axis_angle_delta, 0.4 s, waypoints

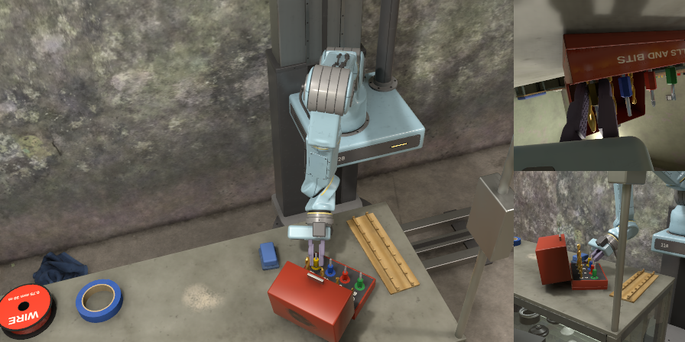R 485 -214 49, 75 -28 -60, 35 94 0, 12. Camera 1367 -521 1250, -71 14 -69, 25 96 -7

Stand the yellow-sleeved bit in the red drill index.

position: 0.0 0.0 0.0; rotation: 0.82 -0.04 0.57 0.1; gripper: 2.8
